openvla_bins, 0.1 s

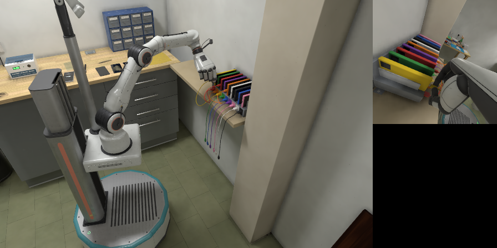R 158 -263 1554, 22 77 60, 36 51 -78, 0, tips 24 54 154, 26 76 156, 9 64 89, -14 61 80, -31 60 72. Base. Camera 1728, -1 -79 -61

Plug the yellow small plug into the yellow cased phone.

128 128 128 128 128 128 1 128 128 128 128 128 128 128 128 128 128 128 128 128 128 128 128 128 128
